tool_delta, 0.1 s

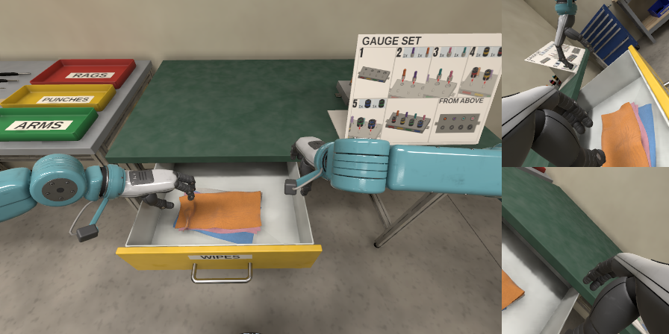R 116 390 324, -2 99 16, -9 -16 98, 81, tips 16 -1 125, 21 95 126, 4 95 126. L -170 435 278, 21 96 19, -89 27 -38, 36, tips 15 -21 125, 21 -72 126, 4 -72 125. Base. Head 0 49. Camera 1311, 0 75 66, 100 0 0

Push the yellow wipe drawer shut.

R500498499500500500499t500500500i500500500m500500500 L502500499500500500499t500500500i500500500m500501500 B469500500
